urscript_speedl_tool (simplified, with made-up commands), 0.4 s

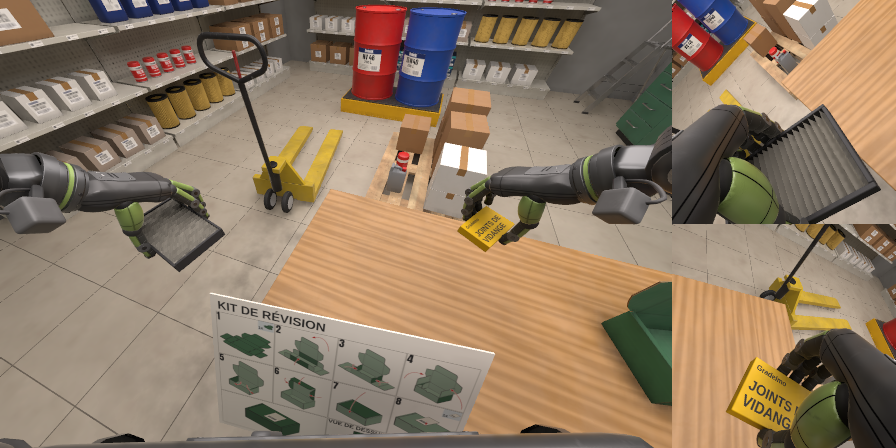R 266 307 274, -2 100 4, -59 -4 81, 51, tips 14 12 124, 22 77 125, 4 78 125, -12 79 122, -27 74 109. L -274 312 264, 3 100 3, -55 5 -83, 86, tips 15 4 125, 21 -97 126, 5 -97 126, -13 -97 121, -27 -93 108. Base. Head -1 48. Camera 1415, 0 75 67, 100 -1 0

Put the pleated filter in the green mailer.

right: speedl(in_tool([-0.006, -0.011, 0.000, 0.00, 0.00, 0.00]), a=5)
right: rq_move(160)
right: set_thumb([0.000, 0.000, 0.000])
right: set_index([0.000, 0.000, 0.000])
right: set_middle([0.000, 0.000, 0.000])
right: set_ring([0.000, 0.000, 0.000])
right: set_little([0.000, 0.000, 0.000])
left: speedl(in_tool([0.012, -0.002, -0.004, 0.00, -0.01, 0.00]), a=5)
left: rq_move(67)
left: set_thumb([0.000, 0.000, 0.000])
left: set_index([0.000, 0.000, 0.000])
left: set_middle([0.000, 0.000, 0.000])
left: set_ring([0.000, 0.000, 0.000])
left: set_little([0.000, 0.000, 0.000])
set_base([-0.121, -0.188, -0.164])
set_head([0.00, 0.00])
